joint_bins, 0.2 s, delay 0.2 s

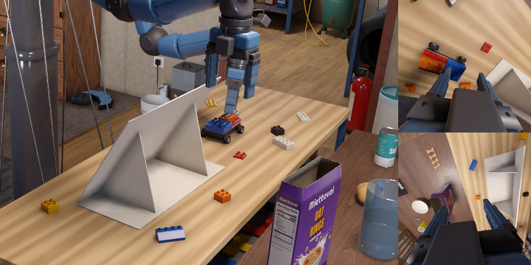R joints 11 68 47 0 -114 86, 724 -339 1230, 1 0 -100, -99 12 -1, 86. L joints -2 14 98 11 -110 25, 512 159 977, 1 -18 -98, 32 -93 18, 64. Torso joints 795. Base. Camera 1262 -1551 1687, -41 82 -39, 88 47 7

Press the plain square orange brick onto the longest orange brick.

128 128 127 128 129 128 232 122 140 115 147 137 173 173 128 128 128 128
